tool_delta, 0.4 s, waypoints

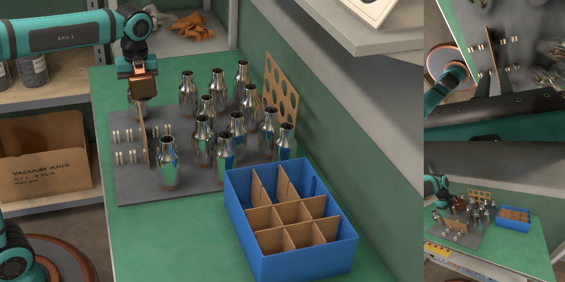R -206 751 1243, 0 100 0, 98 0 22, 20. Base. Camera 937, 0 59 81, 100 0 0

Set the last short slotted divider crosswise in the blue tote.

R499501578 B500500500
